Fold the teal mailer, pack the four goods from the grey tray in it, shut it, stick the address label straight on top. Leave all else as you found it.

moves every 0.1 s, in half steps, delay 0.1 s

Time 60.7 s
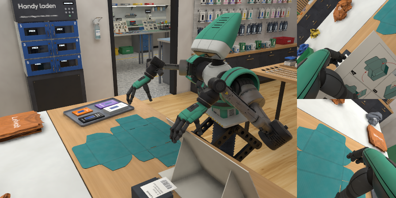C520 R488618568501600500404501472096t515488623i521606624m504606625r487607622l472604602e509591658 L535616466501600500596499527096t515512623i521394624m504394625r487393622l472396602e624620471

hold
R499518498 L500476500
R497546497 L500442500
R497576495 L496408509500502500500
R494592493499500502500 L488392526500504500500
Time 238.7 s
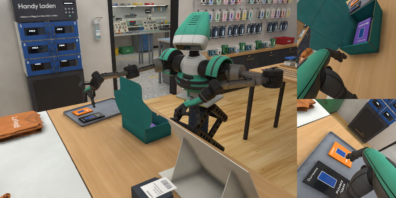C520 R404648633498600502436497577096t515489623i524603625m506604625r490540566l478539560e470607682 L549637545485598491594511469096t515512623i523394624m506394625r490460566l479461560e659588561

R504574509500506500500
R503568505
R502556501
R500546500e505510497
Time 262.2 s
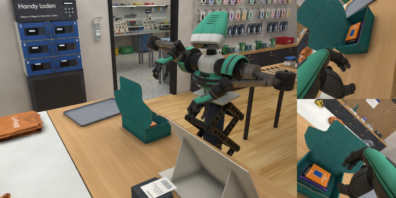C520 R513594603478597486420474446040t515520624i524574625m506574625r490540566l479539560e510562702 L561635551484599499596516478037t515479624i523427625m506427625r490460566l478460560e673593560

R397436446497500505500e509492479 L437482456551462512500
R397440444496500507500e511492472 L436478455553460513500
R398448440494500510500e512498460 L439478456554458515500
R394472435494500508500e510512450 L437478456554458515500
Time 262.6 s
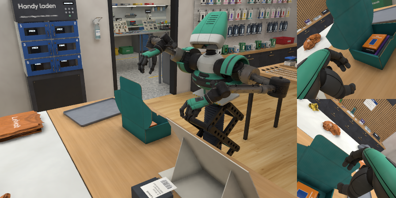C520 R495583593476596484421472446040t515520624i524574625m506574625r490540566l478539560e511561698 L549632544474593525597525507037t515479624i523427625m506427625r490460566l478460560e666599556

R394492433492502508500e510520444 L435480457554458515500
R411514443e509524448 L435482457553458513500
R435522457497500505500 L437484458553458513500
R467516478 L437482463554458515500
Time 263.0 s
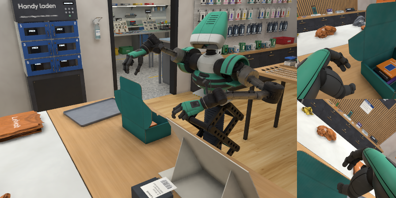C520 R474583580473594482422467447040t515520624i524574625m506574625r490540566l479539560e514565686 L533627535454574549585522548037t515479624i523427625m506427625r490460566l478460560e655606553

R490506492 L437482465554456515500
L436484467553456513500
L435484472551458514500
L429486481536470509500
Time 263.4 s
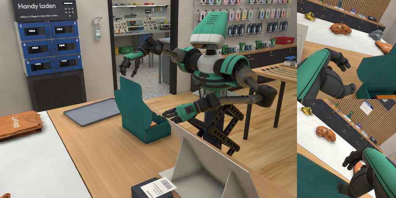C520 R473584579472594481422466447040t515520624i524574625m506574625r490540566l479539560e514566684 L521623529435552555568508573037t515479624i523427625m506427625r490460566l478460560e649609553

L430490493520484505500e443502496
L444494506507492502500
L464500513
L484502510
